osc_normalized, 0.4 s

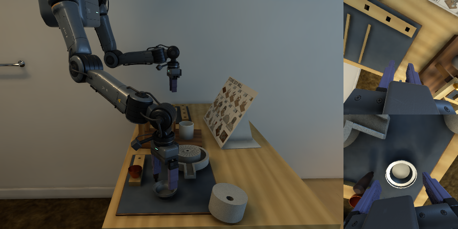R 421 -567 75, 0 0 -100, 50 -87 0, 94. L 463 150 199, 0 0 -100, 27 -96 0, 28. Base. Camera 438 -1277 528, 1 95 -32, 100 -1 -1

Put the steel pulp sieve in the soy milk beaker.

[0.003, -0.004, -0.201, 0.000, 0.000, 0.000, -1.00, 0.000, 0.000, 0.000, 0.000, 0.000, 0.000, 0.40, 0.000, 0.000, 0.000]
